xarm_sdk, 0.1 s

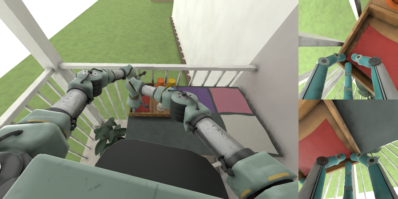R 502 202 60, 8 12 -99, -65 76 4, 15, tips 0 -17 146, 13 7 146, -13 8 146. L 730 242 61, 47 -2 -88, -30 -94 -14, 17, tips 0 18 146, 14 -8 146, -14 -8 145. Base. Head 12 52. Camera 98 16 706, 61 12 -79, 20 -98 0
right.set_servo_cartesian([501.6, 201.8, 60.0, 177.7, 7.7, -140.1])
right.set_gripper_position(90)
right.move_thumb(0.0, -16.5, 146.2)
right.move_index(13.1, 7.2, 145.7)
right.move_middle(-13.0, 7.7, 145.7)
left.set_servo_cartesian([729.7, 242.4, 60.7, -171.2, -26.5, -21.7])
left.set_gripper_position(101)
left.move_thumb(0.0, 17.5, 146.0)
left.move_index(13.7, -7.9, 145.6)
left.move_middle(-13.7, -8.0, 145.4)
base.move(0.0, 0.0, 0.0)
head.move(11.5, 51.6)

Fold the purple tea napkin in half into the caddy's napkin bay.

right.set_servo_cartesian([501.5, 199.5, 64.7, 177.7, 7.7, -140.1])
right.set_gripper_position(172)
right.move_thumb(0.0, -24.5, 146.2)
right.move_index(21.1, 12.2, 146.7)
right.move_middle(-21.0, 12.7, 146.7)
left.set_servo_cartesian([728.2, 242.7, 64.9, -171.2, -26.4, -21.6])
left.set_gripper_position(178)
left.move_thumb(0.0, 24.5, 147.0)
left.move_index(21.7, -11.9, 146.6)
left.move_middle(-21.7, -12.0, 146.4)
base.move(0.1, -0.1, 0.0)
head.move(11.6, 51.6)
